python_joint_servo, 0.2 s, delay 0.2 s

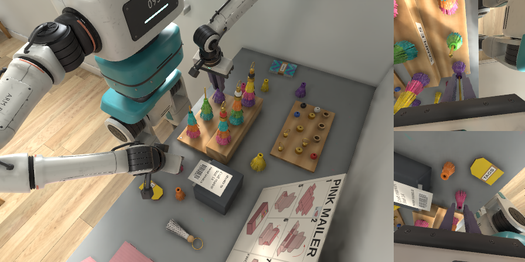R joints 90 73 -125 125 -80 45 -68, 281 -201 64, -13 48 -87, -97 -26 0, 26. L joints 99 18 -122 131 83 -77 23, 256 137 93, 0 26 -97, -100 0 0, 16. Torso joints 403. Base. Camera 610 -468 773, -37 46 -81, 84 54 -8
right.servo_j([1.576, 1.281, -2.186, 2.176, -1.399, 0.790, -1.179])
right.gripper.move(0.026)
left.servo_j([1.728, 0.306, -2.124, 2.293, 1.448, -1.335, 0.393])
left.gripper.move(0.016)
torso.move(0.403)
base.move(0.000, 0.000, 0.000)

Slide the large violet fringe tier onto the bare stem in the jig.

right.servo_j([1.578, 1.283, -2.184, 2.178, -1.398, 0.793, -1.178])
right.gripper.move(0.023)
left.servo_j([1.726, 0.301, -2.130, 2.291, 1.442, -1.329, 0.397])
left.gripper.move(0.033)
torso.move(0.402)
